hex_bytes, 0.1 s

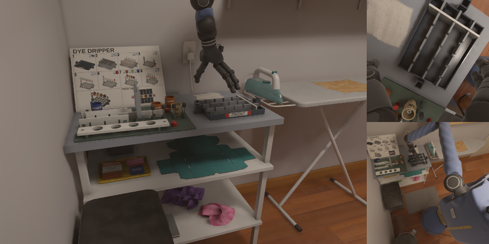R 142 285 1083, 20 97 15, 67 -2 -74, 152, tips 0 -111 164, 15 109 165, -15 110 165. Base. Camera 402, 0 39 92, 100 0 0

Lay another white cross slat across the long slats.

72A75878C837813757000800800800800800800800800800800800800
